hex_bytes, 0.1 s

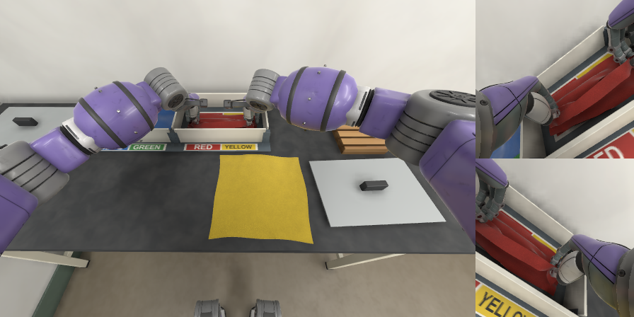R 39 436 462, 0 100 0, -4 0 100, 0, tips 16 46 121, 24 58 125, 5 58 124, -12 54 122. L -144 437 469, -1 100 1, -4 1 -100, 0, tips 17 -47 121, 17 -59 125, 4 -53 124, -13 -53 121. Base. Head 0 54. Camera 470, 0 81 58, 100 0 0

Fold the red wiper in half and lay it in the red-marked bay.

7FC7F4817800800800FFF80080080080080080080080080080080080080580E812800800800FFF800800800800800800800800800800800800800800800800800
